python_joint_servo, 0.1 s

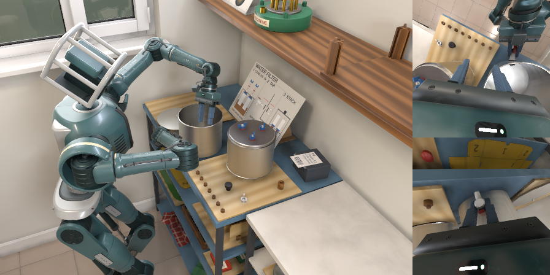R joints 90 -5 -110 107 -138 55 -88, 347 192 51, 38 53 -76, -68 71 15, 19. L joints 120 45 -114 95 -46 76 -106, 452 153 225, -14 -40 -90, -56 79 -26, 53. Torso joints 381. Base. Camera 340 -1174 1108, 7 81 -59, 100 -9 0
right.servo_j([1.575, -0.080, -1.924, 1.868, -2.417, 0.962, -1.530])
right.gripper.move(0.019)
left.servo_j([2.088, 0.786, -1.988, 1.654, -0.805, 1.331, -1.857])
left.gripper.move(0.053)
torso.move(0.381)
base.move(0.000, 0.000, 0.000)

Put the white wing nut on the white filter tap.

right.servo_j([1.575, -0.079, -1.924, 1.869, -2.417, 0.962, -1.530])
right.gripper.move(0.000)
left.servo_j([2.105, 0.662, -1.961, 1.668, -0.926, 1.165, -1.852])
